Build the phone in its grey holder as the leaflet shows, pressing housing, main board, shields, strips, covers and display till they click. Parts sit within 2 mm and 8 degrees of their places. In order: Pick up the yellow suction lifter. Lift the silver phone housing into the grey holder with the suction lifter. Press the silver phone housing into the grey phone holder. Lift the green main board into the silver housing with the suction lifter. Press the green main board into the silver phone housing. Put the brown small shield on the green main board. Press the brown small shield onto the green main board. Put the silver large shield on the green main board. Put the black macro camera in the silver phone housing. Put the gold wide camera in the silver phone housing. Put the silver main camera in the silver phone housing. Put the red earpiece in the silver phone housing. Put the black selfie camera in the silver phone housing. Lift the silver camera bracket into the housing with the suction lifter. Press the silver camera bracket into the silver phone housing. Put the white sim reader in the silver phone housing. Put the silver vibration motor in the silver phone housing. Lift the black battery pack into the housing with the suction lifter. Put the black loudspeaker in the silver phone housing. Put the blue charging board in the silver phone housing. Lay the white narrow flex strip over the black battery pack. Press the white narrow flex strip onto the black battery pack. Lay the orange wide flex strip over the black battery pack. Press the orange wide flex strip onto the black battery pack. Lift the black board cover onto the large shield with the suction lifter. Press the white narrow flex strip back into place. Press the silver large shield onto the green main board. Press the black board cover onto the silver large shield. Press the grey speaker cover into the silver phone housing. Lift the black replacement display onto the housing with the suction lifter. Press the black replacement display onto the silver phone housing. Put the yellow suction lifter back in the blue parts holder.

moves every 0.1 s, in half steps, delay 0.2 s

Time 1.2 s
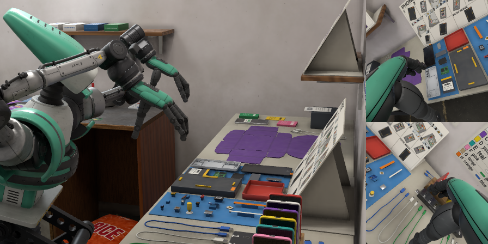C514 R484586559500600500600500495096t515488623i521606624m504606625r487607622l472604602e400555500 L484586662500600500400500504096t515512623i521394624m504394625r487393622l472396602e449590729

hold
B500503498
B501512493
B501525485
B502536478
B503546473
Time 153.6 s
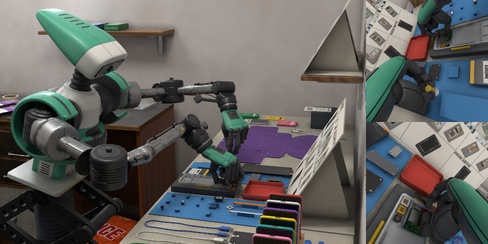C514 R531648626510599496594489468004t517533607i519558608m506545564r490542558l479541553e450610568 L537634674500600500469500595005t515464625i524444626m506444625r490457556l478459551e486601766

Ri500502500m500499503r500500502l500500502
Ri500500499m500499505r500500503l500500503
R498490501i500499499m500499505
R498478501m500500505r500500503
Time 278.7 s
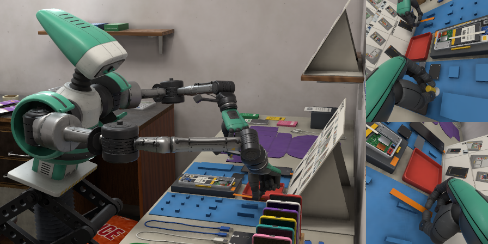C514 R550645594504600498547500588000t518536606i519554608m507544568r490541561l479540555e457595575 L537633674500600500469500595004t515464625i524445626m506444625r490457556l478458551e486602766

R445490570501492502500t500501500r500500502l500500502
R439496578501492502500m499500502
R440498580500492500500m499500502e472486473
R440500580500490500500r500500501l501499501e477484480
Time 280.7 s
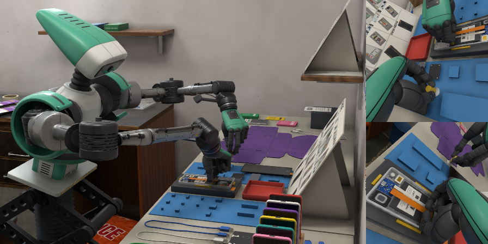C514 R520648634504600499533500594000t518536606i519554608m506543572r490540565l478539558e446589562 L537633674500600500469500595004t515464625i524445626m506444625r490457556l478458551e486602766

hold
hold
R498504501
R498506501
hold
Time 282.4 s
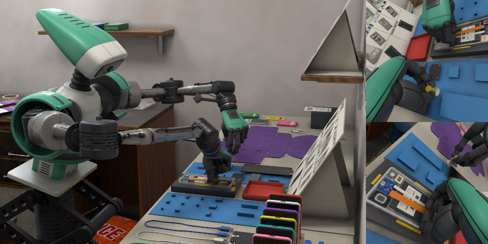C514 R520648634504600499533500594000t517536606i519554607m506543572r490540565l478539558e446589562 L537633674500600500469500595004t515464625i524445626m506444625r490457556l478458551e486602766

Rt500495501i499508500m500500502
Ri499508500r500500501
Rt500497500i499506501
Ri499504501
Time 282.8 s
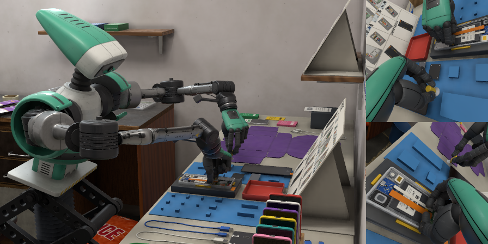C514 R520648634504600499533500594003t517533607i518559607m506543574r490540565l478539559e446589562 L537633674500600500469500595004t515464625i524445626m506444625r490457556l478458551e486602766

Ri500501501
Rt500501500i500499500
R498494501
R498492501
R497492503501498502500
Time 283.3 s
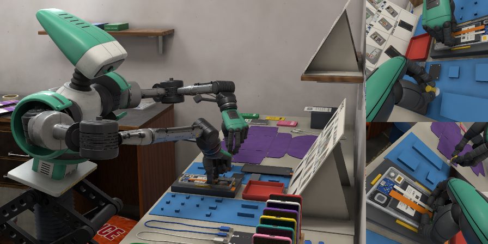C514 R520648634504600499533500594007t517531607i518564608m506543574r490540566l478539559e446589562 L537633674500600500469500595004t515464625i524445626m506444625r490457556l478458551e486602766

R496494508503496503500
R495496512503494503500
R496496514504494505500
R497498511
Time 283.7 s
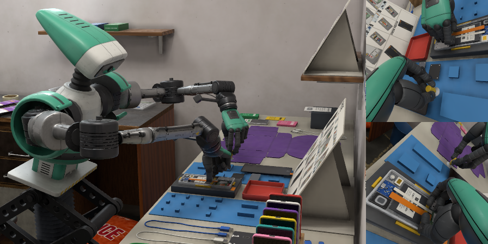C514 R520646635503600500531499595006t517532607i518563608m506543574r490540566l478539559e447590563 L537633674500600500469500595004t515464625i524445626m506444625r490457556l478458551e486602766

hold
hold
R496500499
R480500496500504500500
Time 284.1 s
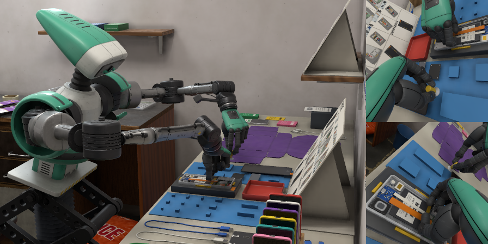C514 R519646637501600501529499596006t517532607i518563608m506543574r490540566l478539559e448590563 L537634674500600500469500595004t515464625i524445626m506444625r490457556l478458551e486602766

R466502492498508501500
R468504491
R480506496498504501500
R491506499
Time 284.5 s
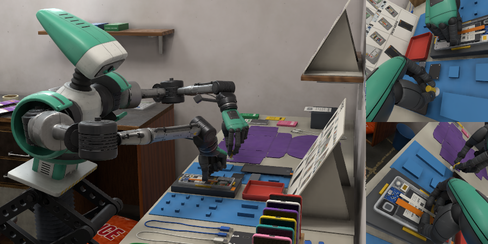C514 R515647636501600501532499595006t517532607i518563608m506543574r490540566l478539559e444589560 L537633674500600500469500595004t515464625i524445626m506444625r490457556l478458551e486602766

R498506501
R501504502
hold
R501500502
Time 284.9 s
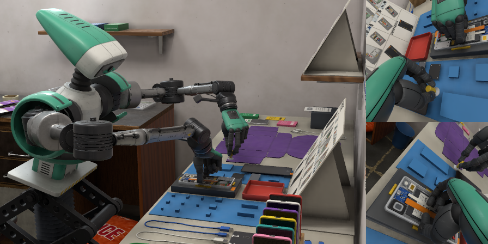C514 R513648636500600500533500594006t517532607i518563608m506543574r490540566l478539559e443589559 L537634674500600500469500595004t515464625i524445626m506444625r490457556l478458551e486602766

R501500504
R501500504
R499500504
R499500504
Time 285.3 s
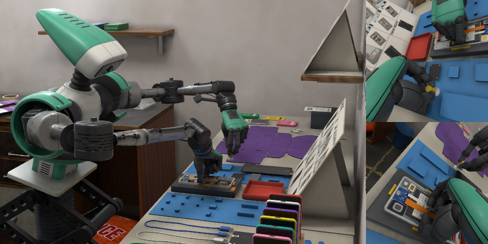C514 R513648636500600500533500594005t517532607i518562607m506543574r490540566l478539559e444589560 L537633674500600500469500595004t515464625i524445626m506444625r490457556l478458551e486602766

R501500504
hold
hold
Rt500500499
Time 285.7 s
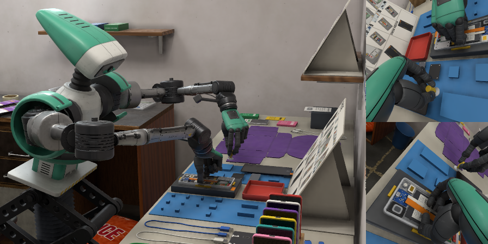C514 R513648637500600500533500594006t517532607i518562608m506543574r490540566l478539559e444589560 L537633674500600500469500595004t515464625i524445626m506444625r490457556l478458551e486602766

hold
hold
R497500499
R497500497
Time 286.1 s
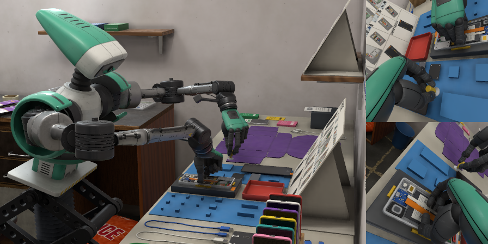C514 R513648637500600500533500594006t517531606i518562608m506543574r490540566l478539559e444589560 L537633674500600500469500595004t515464625i524445626m506444625r490457556l478458551e486602766

R499496496
R499494496
R499492498
R501490502500498500500e503490503
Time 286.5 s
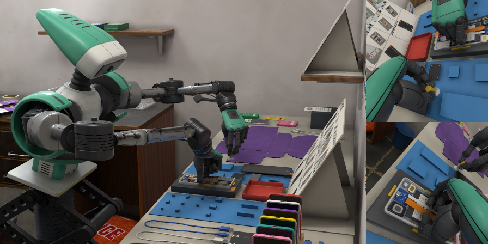C514 R513648636500600500533500594006t517531606i518563608m506543574r490540566l478539559e443589560 L537633674500600500469500595004t515464625i524445626m506444625r490457556l478458551e486602766

R504492511502494499500
R508496518504492499500t500500501
R504498513
R501498504
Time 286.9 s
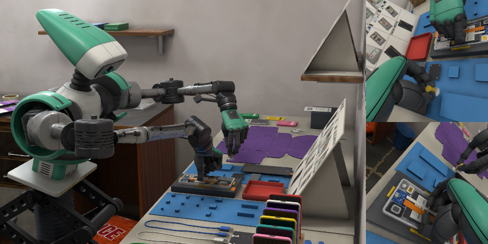C514 R513646638501600501531499595006t517531606i518563608m506543574r490540566l478539559e445589561 L537634674500600500469500595004t515464625i524445626m506444625r490457556l478458551e486602766

hold
hold
R494502487498504501500
R490504476496508501500
R492506482
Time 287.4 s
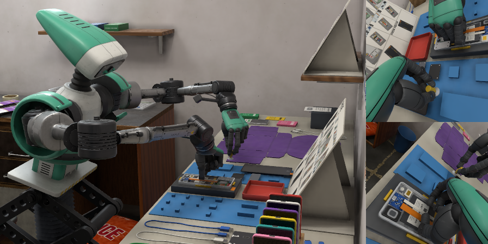C514 R514646639501600502530498595006t517531607i518563608m506543574r490540566l478539559e445589561 L537633674500600500469500595004t515464625i524445626m506444625r490457556l478458551e486602766

R496508495
hold
R501502502
R501500504500502500500
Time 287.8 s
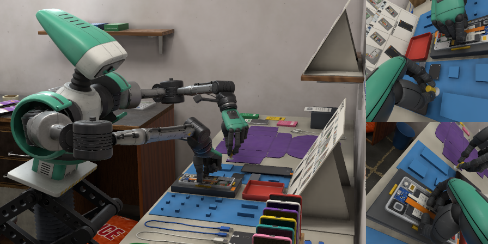C514 R513647636500600500533500594006t517531607i518563608m506543574r490540566l478539559e443589559 L537633674500600500469500595004t515464625i524445626m506444625r490457556l478458551e486602766

R501500504
R501500504
hold
R501500502
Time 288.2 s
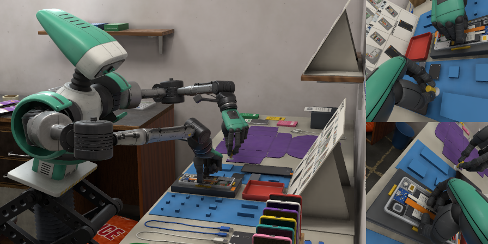C514 R513648636500600500534500594006t517531607i518562608m506543574r490540566l478539559e444589560 L537633674500600500469500595004t515464625i524445626m506444625r490457556l478458551e486602766

R499500504
R499498504
hold
R501500502
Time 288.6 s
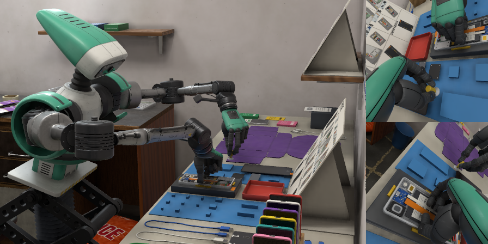C514 R513648637500600500534500594006t517531607i518563608m506543574r490540566l478539559e444589560 L537633674500600500469500595004t515464625i524445626m506444625r490457556l478458551e486602766

R501500502t500500499
hold
hold
hold
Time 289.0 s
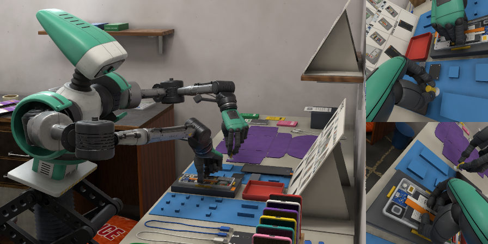C514 R513648637500600500534500594007t517531607i518563608m506543574r490540566l478539559e444589560 L537633674500600500469500595004t515464625i524445626m506444625r490457556l478458551e486602766

Rt500501500
hold
R497498497
R496498495
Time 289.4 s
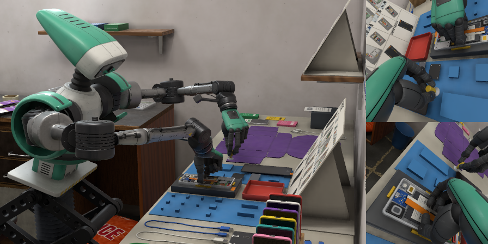C514 R513648637500600500534500594007t517531606i518563608m506543574r490540566l478539559e444589560 L537633674500600500469500595004t515464625i524445626m506444625r490457556l478458551e486602766

R498498494
R498496494
R499492496
R501488502500498500500
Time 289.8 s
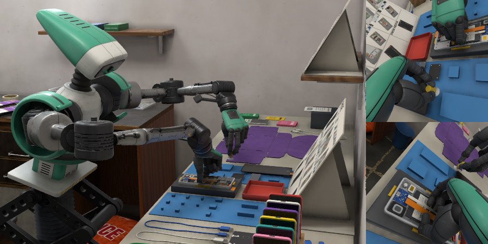C514 R513648636500600500534500594006t517532606i518563608m506543574r490540566l478539559e443589560 L537633674500600500469500595004t515464625i524445626m506444625r490457556l478458551e486602766

R504490513502494499500
R506494519504492499500e514498512
R504500513502494499500
hold
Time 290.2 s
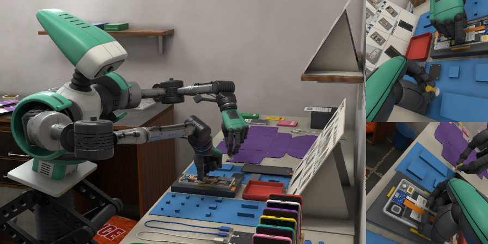C514 R513646638501600501531499595006t517532606i518563608m506543574r490540566l478539559e445589561 L537633674500600500469500595004t515464625i524445626m506444625r490457556l478458551e486602766

R500498500
hold
hold
R496502487498504501500
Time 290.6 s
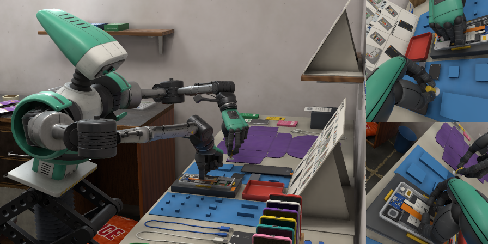C514 R514646639501600502529498596006t517532606i518563608m506543574r490540566l478539559e445589561 L537633674500600500469500595004t515464625i524445626m506444625r490457556l478458551e486602766

R493506477496508501500
R493508483498508501500
R496508495
R500508500
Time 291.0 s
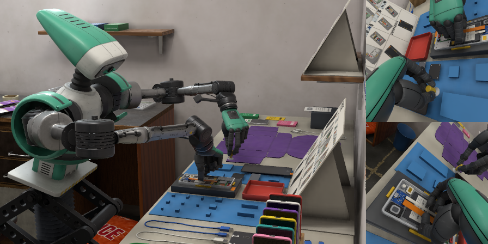C514 R513647636500600500533500594006t517532606i518563608m506543574r490540566l478539559e443588559 L537633674500600500469500595004t515464625i524445626m506444625r490457556l478458551e486602766

R501504502
R501500504
hold
R501500504
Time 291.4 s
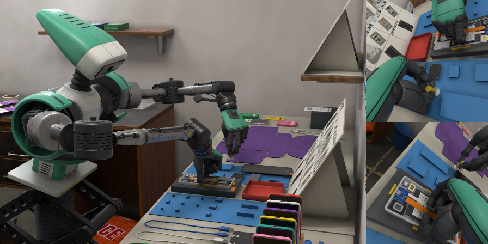C514 R513648636500600500534500594006t517532606i518562607m506543574r490540566l478539559e443589560 L537634674500600500469500595004t515464625i524445626m506444625r490457556l478458551e486602766

hold
R499500504
hold
R501500504
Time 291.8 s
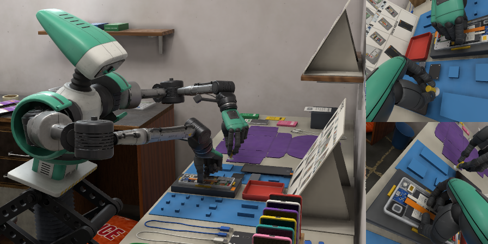C514 R513648636500600500534500594006t517532606i518562607m506543574r490540566l478539559e444589560 L537633674500600500469500595004t515464625i524445626m506444625r490457556l478458551e486602766

hold
R499500504
R499500504
hold
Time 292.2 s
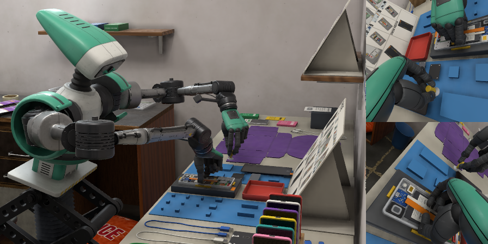C514 R513648637500600500534500594006t517531606i518563608m506543574r490540566l478539559e444589560 L537633674500600500469500595004t515464625i524445626m506444625r490457556l478458551e486602766

hold
hold
R499498498
R498498494
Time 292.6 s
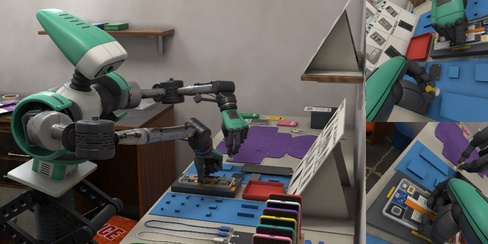C514 R513648637500600500534500594007t517531606i518563608m506543574r490540566l478539559e444589560 L537633674500600500469500595004t515464625i524445626m506444625r490457556l478458551e486602766

R498498494
R498500494
R498498494
R497496497
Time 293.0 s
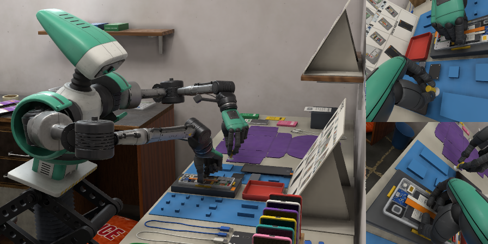C514 R513648637500600500534500594006t517532606i518563608m506543574r490540566l478539559e444589560 L537633674500600500469500595004t515464625i524445626m506444625r490457556l478458551e486602766

R499492498
R501490502500498500500
R506492511502494499500
R508496518504492499500
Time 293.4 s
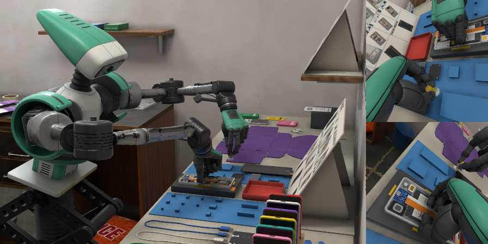C514 R513647636500600500533500594006t517532606i518563608m506543574r490540566l478539559e443589560 L537633674500600500469500595004t515464625i524445626m506444625r490457556l478458551e486602766

R505498515502494499500
hold
hold
hold
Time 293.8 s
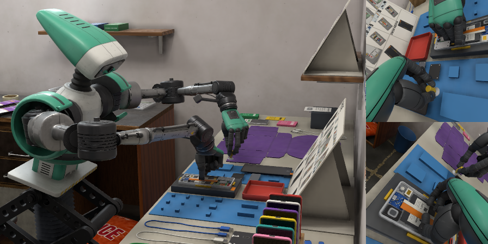C514 R514646639500600502529498596006t517532606i518563608m506543574r490540566l478539559e445590561 L537634674500600500469500595004t515464625i524445626m506444625r490457556l478458551e486602766

hold
R499502498
R497506499 Lt502489497i498507498m499504499
R497508499
R500508500
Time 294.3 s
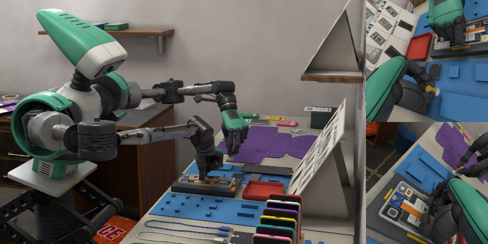C514 R514647639501600502529498596006t517532606i518563608m506543574r490540566l478539559e445590561 L537634674500600500469500595004t515464625i524445626m506444625r490457556l478458551e486602766

R500506500
R500506500
Rt500499501e501494502
hold
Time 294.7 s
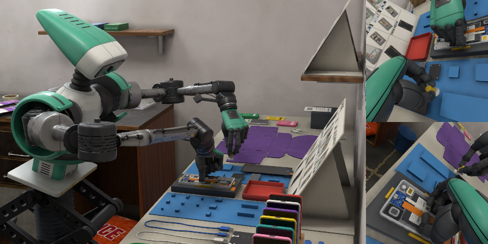C514 R514648639501600502529498596005t517532605i518563608m506543574r490540566l478539559e445591561 L537633674500600500469500595004t515463625i524444626m505444626r490457556l478458551e486602766

hold
hold
R498504501
R498506501
